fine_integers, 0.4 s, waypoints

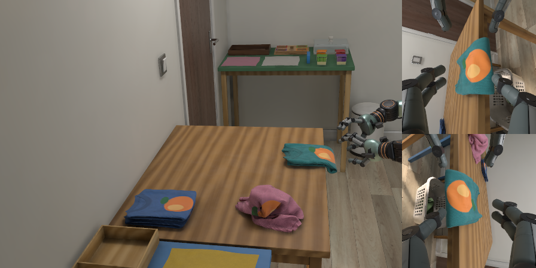R 540 -56 67, 75 59 -29, 36 0 93, 78, tips 0 -48 145, 12 47 146, -12 47 147. L 540 55 64, 75 -59 -30, -37 0 -93, 79, tips 0 48 145, 12 -48 147, -12 -47 147. Base. Camera 692 1737 861, 23 -89 -39, -97 -22 -7
53984,-5635,6665,12065,18965,15656,7824,0,-4811,14545,1152,4703,14645,-1151,4743,14689,54022,5538,6422,-12162,18979,-15642,7864,0,4827,14547,1151,-4751,14679,-1152,-4742,14675,0,0,0

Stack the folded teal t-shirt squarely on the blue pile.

55047,-5552,443,11991,18812,15579,7837,0,-4844,14544,1152,4742,14644,-1151,4782,14688,55033,5359,261,-12049,18772,-15535,7876,0,4860,14546,1152,-4791,14678,-1151,-4781,14674,13,2,0
